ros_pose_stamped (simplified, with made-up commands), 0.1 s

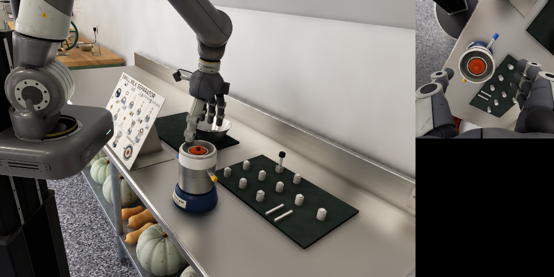R 415 187 257, -7 5 -100, 28 96 3, 136, tips 0 -81 176, 30 78 178, 0 77 178, -30 78 178. Base. Camera 489 -637 620, -6 90 -44, 99 9 6
pose: {position: {x: 0.4152, y: 0.1873, z: 0.2572}, orientation: {x: -0.143, y: -0.989, z: -0.018, w: 0.036}}
gripper: {position: 0.1355}
thumb: {thumb_x: 0.0000, thumb_y: -0.0815, thumb_z: 0.1762}
index: {index_x: 0.0303, index_y: 0.0784, index_z: 0.1782}
middle: {middle_x: 0.0000, middle_y: 0.0773, middle_z: 0.1781}
ring: {ring_x: -0.0303, ring_y: 0.0784, ring_z: 0.1783}
base: {forward: 0.0000, left: 0.0000, turn_left: 0.000}

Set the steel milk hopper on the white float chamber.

pose: {position: {x: 0.4226, y: 0.2278, z: 0.2431}, orientation: {x: -0.279, y: -0.955, z: -0.004, w: 0.097}}
gripper: {position: 0.1180}
thumb: {thumb_x: 0.0000, thumb_y: -0.0741, thumb_z: 0.1763}
index: {index_x: 0.0303, index_y: 0.0670, index_z: 0.1782}
middle: {middle_x: 0.0000, middle_y: 0.0653, middle_z: 0.1781}
ring: {ring_x: -0.0303, ring_y: 0.0675, ring_z: 0.1783}
base: {forward: -0.0001, left: 0.0000, turn_left: 0.000}
